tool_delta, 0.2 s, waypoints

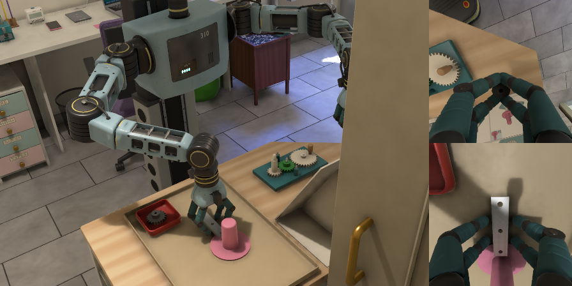R -65 843 873, 2 100 -4, 85 0 53, 34, tips 18 -25 131, 19 25 131, -19 24 131, -19 -25 131. L 344 760 1150, 0 100 0, 98 0 20, 0, tips 19 3 130, 19 -4 129, -19 -7 131, -19 6 131. Base. Camera 862, -4 56 83, 100 7 0

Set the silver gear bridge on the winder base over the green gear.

R500499500500500500501t501500500i500500500m500500500r500500500 L500500500500500500500t499497499i500505498m500508497r500492497 B500500500
